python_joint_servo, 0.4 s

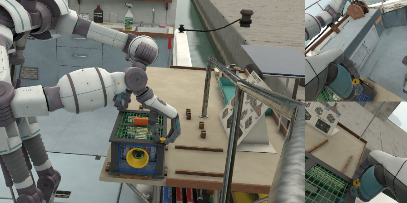R joints 63 54 -49 100 55 -67 25, 751 -308 1045, -1 1 -100, 98 21 -1, 16, tips 22 41 153, 30 78 154, 6 77 154. L joints 77 34 -73 110 97 -71 -43, 514 -49 1046, 1 0 -100, 37 93 0, 16, tips 23 -41 152, 30 -77 154, 5 -77 154. Torso joints 552. Base. Camera 1020 -1632 1659, -22 92 -33, 97 25 6
right.servo_j([1.094, 0.943, -0.864, 1.738, 0.966, -1.176, 0.443])
right.gripper.move(0.016)
right.move_thumb(0.022, 0.041, 0.153)
right.move_index(0.030, 0.078, 0.154)
right.move_middle(0.006, 0.077, 0.154)
left.servo_j([1.353, 0.601, -1.282, 1.919, 1.691, -1.236, -0.749])
left.gripper.move(0.016)
left.move_thumb(0.023, -0.041, 0.152)
left.move_index(0.030, -0.077, 0.154)
left.move_middle(0.005, -0.077, 0.154)
torso.move(0.552)
base.move(0.000, 0.000, 0.000)

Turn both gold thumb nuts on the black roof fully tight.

right.servo_j([1.111, 0.785, -0.878, 1.761, 0.530, -1.686, 1.281])
right.gripper.move(0.002)
right.move_thumb(0.023, 0.050, 0.150)
right.move_index(0.030, 0.072, 0.153)
right.move_middle(0.006, 0.075, 0.153)
left.servo_j([1.435, 0.405, -1.352, 1.679, 1.929, -1.675, -1.518])
left.gripper.move(0.001)
left.move_thumb(0.022, -0.050, 0.150)
left.move_index(0.030, -0.071, 0.152)
left.move_middle(0.006, -0.073, 0.152)
